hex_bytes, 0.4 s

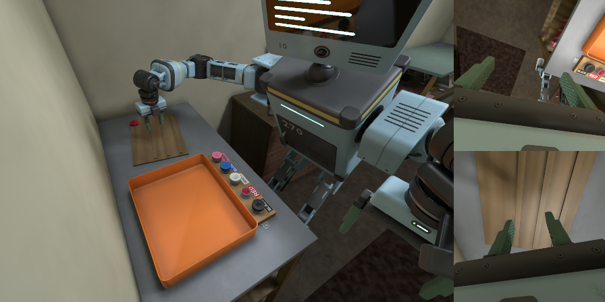R -305 525 784, -7 99 8, 76 0 65, 52. L 253 329 144, 0 100 -1, -62 1 78, 110. Base. Camera 628, 2 65 76, 100 -3 0

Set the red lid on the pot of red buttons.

CC474E8A982082479D87A800800800800800800000800800800
